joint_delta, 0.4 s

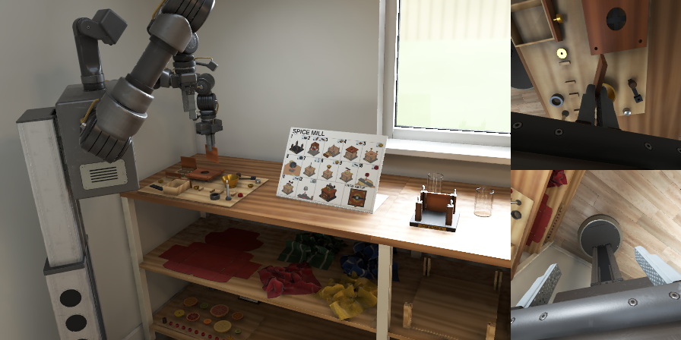R joints 141 7 -89 119 -66 47 -147, 317 -18 468, 0 0 -100, 0 -100 0, 110. L joints 108 66 -119 93 -77 6 48, 467 540 182, 0 0 -100, 92 38 0, 5. Torso joints 830. Base. Camera 129 -1452 755, 24 91 -33, 96 -28 -6

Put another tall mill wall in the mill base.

R499500500501501498501500 L555406478643518521613495 T501 B500500500
